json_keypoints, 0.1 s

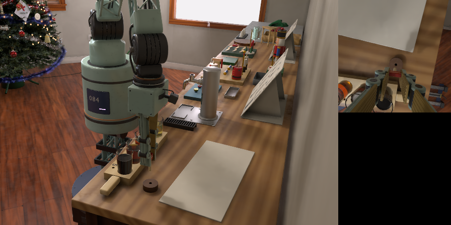R 603 476 918, 1 0 -100, 100 3 1, 27. Camera 1455 858 1489, -85 -32 -41, -36 93 4
{"arm": {"points": [601.8, 475.7, 1038.2, 578.9, 475.4, 918.1, 626.3, 476.9, 918.4]}}

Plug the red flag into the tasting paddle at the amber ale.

{"arm": {"points": [580.0, 455.2, 1075.2, 563.8, 454.5, 955.2, 596.2, 455.5, 955.3]}}
